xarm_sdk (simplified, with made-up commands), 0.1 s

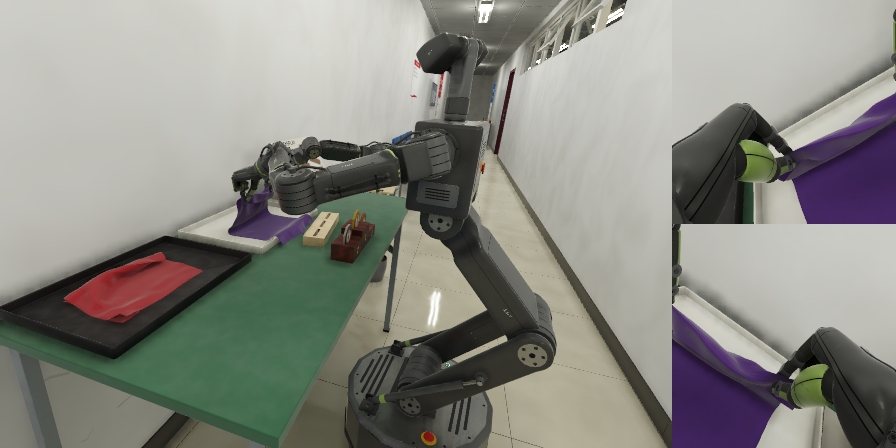R 659 -2 903, 22 21 -95, 92 27 27, 0, tips 15 38 125, 16 53 126, 6 45 63, -11 43 56, -22 42 51. L 626 173 910, 27 -12 -96, -96 -10 -25, 0, tips 15 -40 125, 16 -55 126, 6 -45 63, -10 -43 56, -22 -42 51. Base. Camera -123 1083 1235, 39 -86 -33, -90 -43 6
right.set_servo_cartesian([659.2, -2.3, 902.8, 164.1, -8.1, 108.3])
right.set_gripper_position(0)
right.move_thumb(14.7, 38.3, 125.3)
right.move_index(16.4, 52.9, 126.0)
right.move_middle(6.4, 45.0, 62.8)
right.move_ring(-10.6, 42.8, 55.7)
right.move_little(-22.0, 41.7, 50.8)
left.set_servo_cartesian([626.3, 172.7, 910.4, -165.1, -8.0, -86.2])
left.set_gripper_position(0)
left.move_thumb(14.6, -39.9, 125.3)
left.move_index(16.0, -54.9, 126.4)
left.move_middle(6.4, -45.2, 62.7)
left.move_ring(-10.0, -43.2, 55.9)
left.move_little(-21.9, -41.7, 50.7)
base.move(0.0, 0.0, 0.0)

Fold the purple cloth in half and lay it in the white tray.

right.set_servo_cartesian([645.4, -3.3, 889.9, 167.4, -8.2, 108.9])
right.move_thumb(15.9, 54.1, 120.0)
right.move_index(19.0, 38.0, 120.2)
right.move_middle(6.4, 44.5, 63.2)
right.move_ring(-10.8, 43.1, 55.3)
right.move_little(-21.6, 41.7, 51.1)
left.set_servo_cartesian([610.1, 171.3, 895.5, -168.1, -8.3, -84.7])
left.move_thumb(15.9, -55.3, 120.2)
left.move_index(18.3, -39.9, 121.1)
left.move_middle(6.4, -44.4, 63.2)
left.move_ring(-9.8, -43.5, 55.6)
left.move_little(-21.5, -41.5, 50.9)
